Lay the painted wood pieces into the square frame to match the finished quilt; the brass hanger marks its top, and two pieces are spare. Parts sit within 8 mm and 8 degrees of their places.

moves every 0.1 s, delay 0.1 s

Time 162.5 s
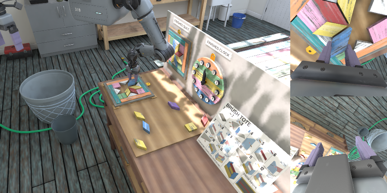C539 R363605455500600500409500541094e338526526 L478743592500600500407500536039e528651534

L499512500
L500516500
L502515501
L503512502500500499510
L502507502500500500507
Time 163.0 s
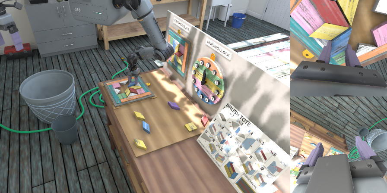C539 R363605455500600500409500541094e338526526 L479750592500600500407500536039e527651536

hold
L501500500
hold
hold
hold
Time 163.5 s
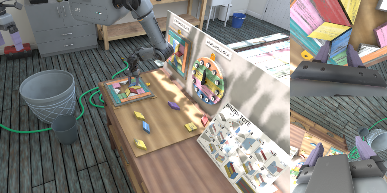C539 R363605455500600500409500541094e338526526 L479751592500600500407500537046e527651537

hold
L500492500500500500510
L501483497
L502476483500499500500
L503475465500497500500
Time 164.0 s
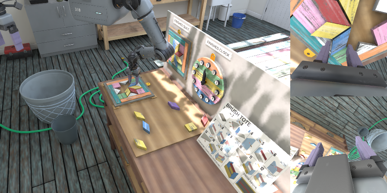C539 R363605456500600500409500541094e338526526 L479744590500600500407500536056e529650533

L505484446500490499500
L506494435500482499500
L507500430499477500500
L507502429499474501500
L506502430500473501500
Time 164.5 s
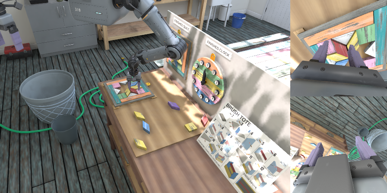C539 R363605456500600500409500541094e338526526 L482740555500600500400500502056e546636518

L506501430500473500500
L506501430500473500500e512479483
L507501431501473500500e507485483
L508502430501473500500e503490485
L508502431500473500500e499495486
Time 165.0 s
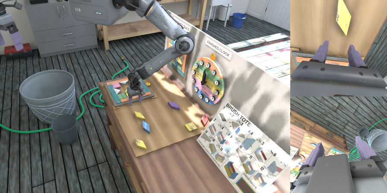C539 R363605455500600500409500541094e338526526 L486741516500600500412500453056e552625509

L506501431500473500500
L506501431500473500500
L506502430500472500500
L507502431501473500500
L506501435500478500500
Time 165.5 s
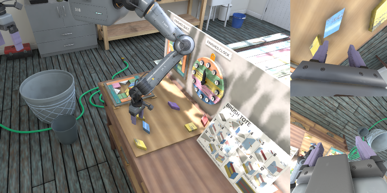C539 R363605455500600500409500541094e338526526 L490742478500600500447500415056e547627501

L505501440500483500500
L505501450500490500500
L504500460500496499500
L503501474
L501501484
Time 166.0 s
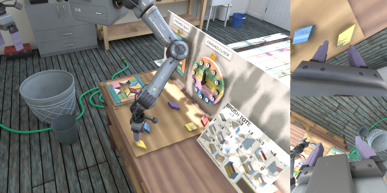C539 R363605455500600500409500541094e338526526 L492742452500600500463500407056e539631494

L501500493
L500500498
hold
L500500500
L500501500
L500507499500499500500
L499515499
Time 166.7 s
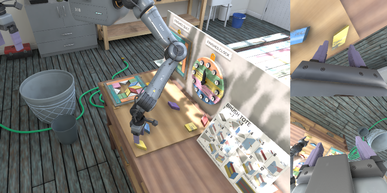C539 R363605455500600500409500541094e338526526 L492744450500600500463500407056e537632493

L499519500
L499520500
L500516500
L500511500
L501505500
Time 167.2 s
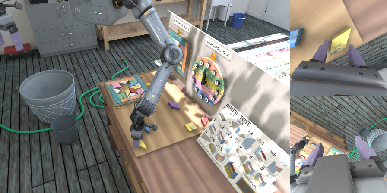C539 R363605455500600500409500541094e338526526 L492752450500600500463500407056e532636493

hold
hold
L500500500499500501472
L500501500
L500501501500500500500
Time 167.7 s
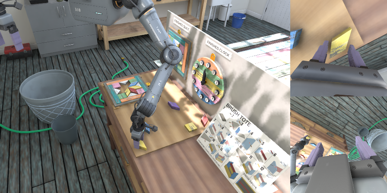C539 R363605456500600500409500541094e338526526 L492753450500600499463499407056e532636494

hold
hold
hold
hold
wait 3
L500493500
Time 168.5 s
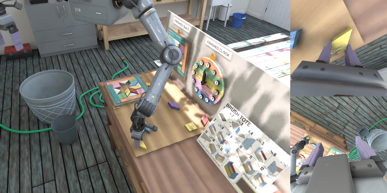C539 R363605455500600500409500541094e338526526 L492753450500600500463500407039e532636494

L500485500
L500475504
L499468512
L496470530500502500500
L492477550501505500500
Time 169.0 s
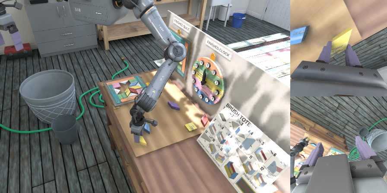C539 R363605455500600500409500541094e338526526 L491741454500600499463499407039e542630496

L489488564501508500500
L488497568500511500500
L487501570500513500500
L488501570501513500500
L488501570501513500500
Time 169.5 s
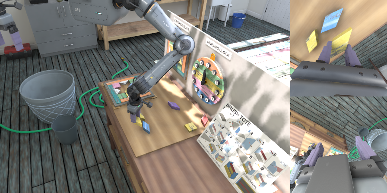C539 R363605455500600500409500541094e338526526 L485737490500600500446500416039e550626505

L488501569500514500500
L488501570500514501500
L488501569500513501500
L488501568500513500500
L487501569500513500500
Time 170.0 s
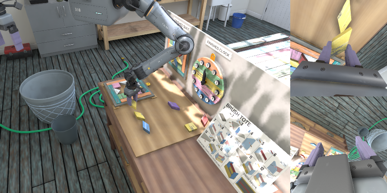C539 R363605455500600500409500541094e338526526 L478737532500600501425500434039e550630515

L487500568499513500500
L488500569499513500500
L489501568500513500500
L490501567500512500500
L490501565499509500500
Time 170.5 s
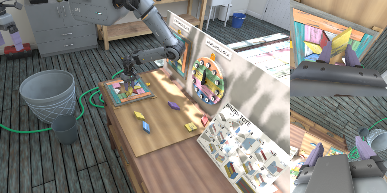C539 R363605455500600500409500541094e338526526 L472738567500600500412500453039e534647523

L490502560500506500500
L491505549500503500500
L494507538
L496509524
L499510512
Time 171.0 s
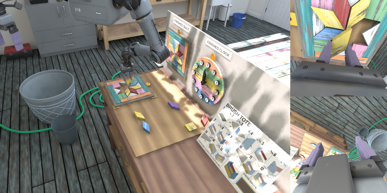C539 R363605456500600500409500541094e338526526 L468740594500600500408500460039e520655538

L500507503
hold
hold
hold
L500502500
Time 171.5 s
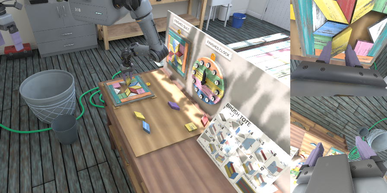C539 R363605455500600500409500541094e338526526 L468743596500600500408500460039e520655540

L500504499500500499500
L500505499
L500504500
L501505500
L502506500
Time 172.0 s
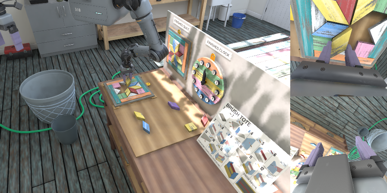C539 R363605456500600500409500541094e338526526 L468746595501600500408500460039e520654540

L502507499
L501508500
L499510501
L499510503500500500510
L499507502500500500507
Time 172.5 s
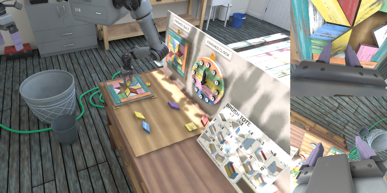C539 R363605455500600500409500541094e338526526 L468750596501600500408500460039e520654542

hold
hold
hold
hold
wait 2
L501492499
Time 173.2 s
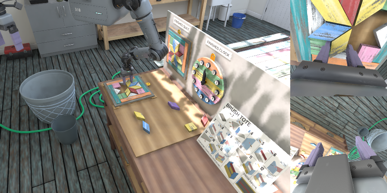C539 R363605455500600500409500541094e338526526 L468751596501600500408500460046e520654542

L505483496500500500509
L517479485501501500500
L530479472501503500500e528487464
L542486460503506501500e541475454
L548494455506509501500
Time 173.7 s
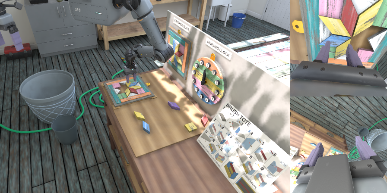C539 R362605456500600500409500541094e338526526 L480741585500600503407501464055e532648528

L552497452508513501500
L552497453509515501500
L552497453510515501500
L552497453510515500500
L553497454510516499500
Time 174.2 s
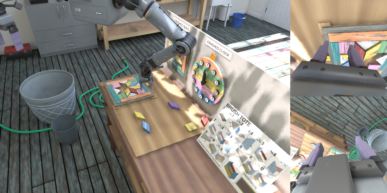C539 R363605455500600500409500541094e338526526 L508739559502598519400504491055e553621505

L553497454510516498500
L554497454510515497500
L553497453510515497500
L554496453510516497500
L554496453509516496500
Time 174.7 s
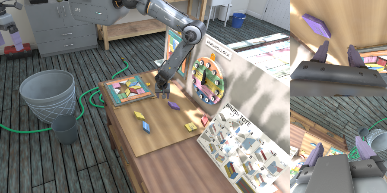C539 R363605455500600500409500541094e338526526 L541737530516592535403507525055e558604496

L554497453509516495500
L553497453509516495500e493500488
L553496452508515494500
L554496452507515494500
L552497455507514495500
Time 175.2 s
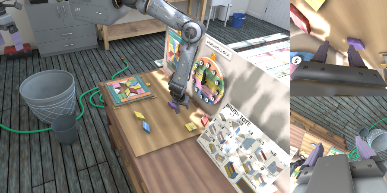C539 R363605455500600500409500541094e338526526 L570735503536584541416510553055e554604490

L548499458505511495500
L543508469503507496500
L537517484501504498500
L527522497500502499500
L519522505
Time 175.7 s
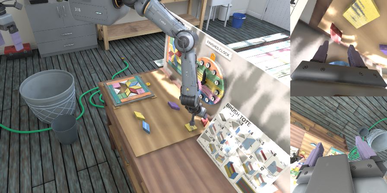C539 R363605455500600500409500541094e338526526 L590741492543580542421511560055e546616488

L511518507
L506511506
L503505503
hold
hold
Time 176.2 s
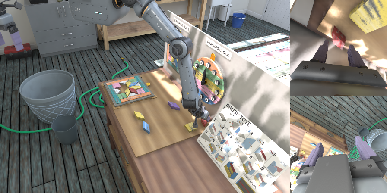C539 R363605455500600500409500541094e338526526 L593746494543580541421511561055e543622489

hold
L501502501500501500500
L501504501
L503507504
L505509505
L505510505
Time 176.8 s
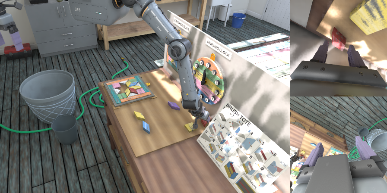C539 R363605456500600500409500541094e338526526 L594749496544580541422511561055e541626491

L504510504
L504508504
L504506503
L503505502
L503504502
